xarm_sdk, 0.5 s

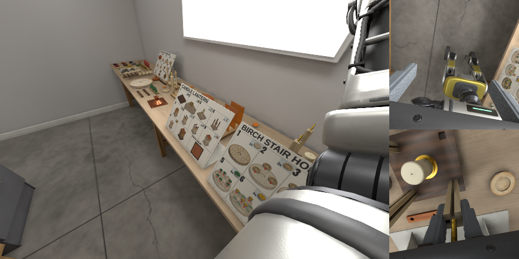R 58 -592 985, 0 0 -100, -100 0 0, 22. L 306 152 1407, 0 0 -100, 0 -100 0, 110. Base. Head -35 40. Camera 110 -49 1372, 63 -44 -64, -57 -82 0
right.set_servo_cartesian([57.8, -591.8, 985.1, -180.0, -0.1, -90.1])
right.set_gripper_position(168)
left.set_servo_cartesian([305.7, 152.4, 1406.6, -180.0, 0.1, 0.0])
left.set_gripper_position(850)
base.move(0.0, 0.0, 0.0)
head.move(-34.9, 39.9)

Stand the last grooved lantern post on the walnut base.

right.set_servo_cartesian([57.9, -591.7, 990.9, -180.0, -0.1, -90.1])
right.set_gripper_position(338)
left.set_servo_cartesian([305.7, 152.3, 1406.7, -180.0, 0.1, 0.0])
base.move(0.1, 0.0, 0.0)
